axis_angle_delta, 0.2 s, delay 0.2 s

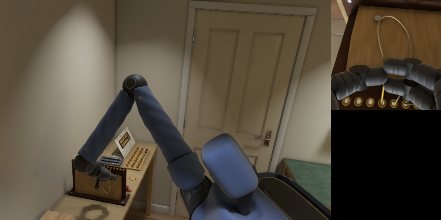R 408 -789 187, -30 -65 -70, 91 -41 0, 0, tips 0 -9 158, 15 6 159, -15 8 161. Base. Camera 442 475 1073, -26 -91 -33, -97 25 7

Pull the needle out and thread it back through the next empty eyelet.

position: -1.0 -1.9 2.8; rotation: -0.92 0.38 -0.05 6.3; thumb: 0.0 0.2 -0.1; index: 0.0 0.0 0.0; middle: 0.0 -0.3 -0.2
base: 0.0 0.0 0.0
